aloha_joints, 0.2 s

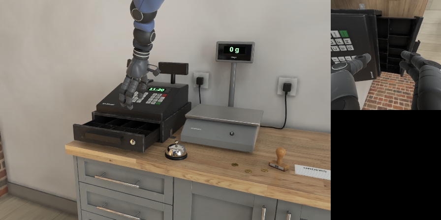R joints -52 136 14 87 -26 20 0, 894 -589 198, 30 8 -95, -67 73 -15, 80, tips 0 -52 177, 15 50 178, -15 50 178. Torso joints 859. Camera -149 -296 446, 89 -37 -26, -38 -93 1
[-0.902, 2.373, 0.253, 1.513, -0.462, 0.356, 0.006, 0.52, 0.000, -0.052, 0.177, 0.015, 0.050, 0.178, -0.015, 0.050, 0.178, 0.859]

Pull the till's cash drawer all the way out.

[-0.907, 2.390, 0.291, 1.567, -0.470, 0.368, 0.054, 0.53, 0.000, -0.052, 0.177, 0.015, 0.050, 0.178, -0.015, 0.051, 0.178, 0.859]
